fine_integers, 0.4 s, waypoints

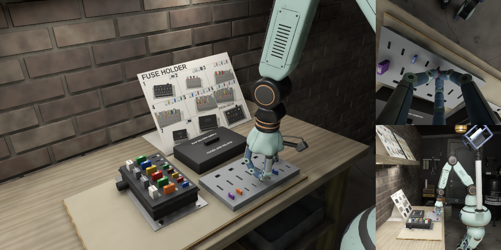R 334 69 56, 7 0 -100, -9 100 0, 0, tips 0 -9 145, 5 6 143, -5 6 143. Base. Camera -175 546 555, 80 -41 -44, -48 -87 -6
33449,6868,5613,-1403,30668,18,37,0,-929,14528,502,582,14332,-501,567,14343,0,0,0

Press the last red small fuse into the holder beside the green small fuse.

34257,7783,7975,-2696,30591,62,2943,0,1785,12586,-2209,-1234,11672,2261,-1248,11670,-3,-9,0
